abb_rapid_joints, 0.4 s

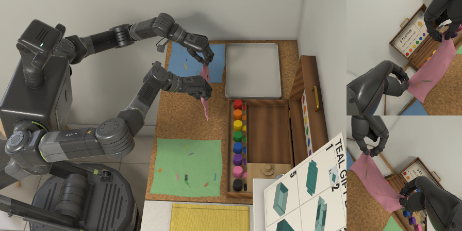R joints 117 6 -102 87 -129 62 -107, 612 106 178, 35 0 -94, 87 38 32, 0, tips 16 41 123, 24 56 125, 6 55 125, -10 43 56, -22 41 51. L joints 61 51 -26 107 51 -72 14, 611 295 176, 34 0 -94, -90 29 -33, 0, tips 16 -43 123, 23 -55 125, 6 -56 124, -10 -43 56, -22 -42 51. Torso joints 172. Base. Camera 713 -1015 1433, -12 63 -77, 99 10 -8
T_ROB_R: MoveAbsJ [117.2,6.0,-102.4,87.3,-129.0,61.6,-107.0], vmax, fine, tool0;
T_ROB_R: g_MoveTo 0.0;
T_ROB_R: Set_thumb [16.3,41.3,123.2];
T_ROB_R: Set_index [24.0,55.6,125.0];
T_ROB_R: Set_middle [6.2,55.4,124.6];
T_ROB_R: Set_ring [-9.7,42.8,55.8];
T_ROB_R: Set_little [-21.8,41.5,50.6];
T_ROB_L: MoveAbsJ [60.8,50.5,-25.8,106.6,50.7,-72.5,13.8], vmax, fine, tool0;
T_ROB_L: g_MoveTo 0.0;
T_ROB_L: Set_thumb [15.6,-42.6,122.7];
T_ROB_L: Set_index [23.3,-55.3,124.7];
T_ROB_L: Set_middle [6.5,-55.7,124.1];
T_ROB_L: Set_ring [-10.3,-43.2,55.9];
T_ROB_L: Set_little [-22.2,-42.3,50.6];
Set_torso [172.3];
Set_base [0.0,0.0,0.0];

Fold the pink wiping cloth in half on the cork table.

T_ROB_R: MoveAbsJ [114.5,5.5,-104.2,85.6,-133.6,59.5,-105.1], vmax, fine, tool0;
T_ROB_R: g_MoveTo 0.3;
T_ROB_R: Set_thumb [16.0,47.5,120.6];
T_ROB_R: Set_index [23.0,51.4,123.9];
T_ROB_R: Set_middle [5.8,52.2,123.3];
T_ROB_R: Set_ring [-9.9,42.3,56.1];
T_ROB_R: Set_little [-21.5,41.5,50.5];
T_ROB_L: MoveAbsJ [57.9,49.5,-26.4,104.9,47.9,-67.7,12.9], vmax, fine, tool0;
T_ROB_L: g_MoveTo 0.2;
T_ROB_L: Set_thumb [15.7,-47.6,120.8];
T_ROB_L: Set_index [22.5,-51.6,123.5];
T_ROB_L: Set_middle [6.3,-54.3,123.6];
T_ROB_L: Set_ring [-10.7,-42.7,55.7];
T_ROB_L: Set_little [-21.8,-42.3,50.5];
